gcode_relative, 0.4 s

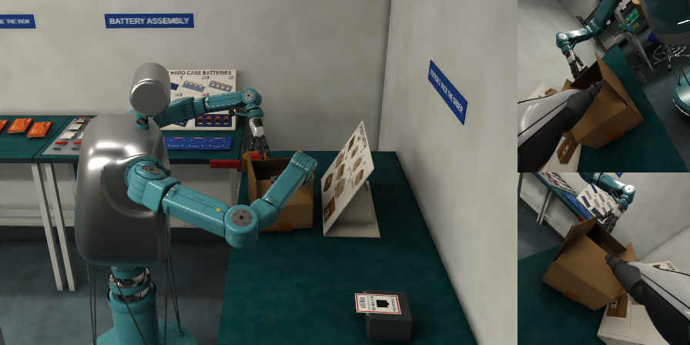R 563 -151 149, 2 6 -100, 27 96 7, 29, tips 55 104 74, 27 143 97, 4 152 104. L 533 248 148, 1 -6 -100, -8 100 -6, 26, tips 56 -104 74, 27 -140 101, 4 -150 105. Base. Camera 73 -1706 1066, 21 87 -45, 97 -24 -1

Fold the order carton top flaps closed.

T1 G91 G1 X3.2 Y28.4 Z-35.7 A-2.3 B0.4 C0.2 S30.0
T1 M100 (middle) 0.7 0.6 -1.0
T2 G91 G1 X-3.0 Y-28.4 Z-35.5 A2.1 B0.3 C0.0 S28.0
